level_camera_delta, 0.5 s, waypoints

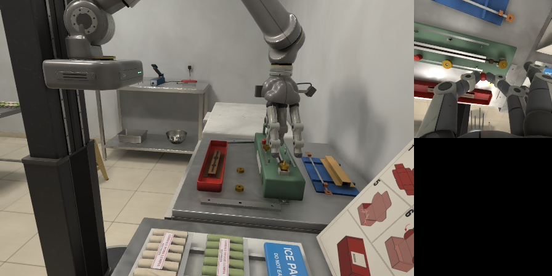R 199 229 689, 1 100 -5, 6 -5 -100, 7, tips 0 -16 175, 30 95 176, 0 14 178, -30 101 174. Base. Camera 366, 1 32 95, 100 -3 0

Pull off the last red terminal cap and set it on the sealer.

R495539514500500500493t500534481i500500500m500449463r500496501 B500500500
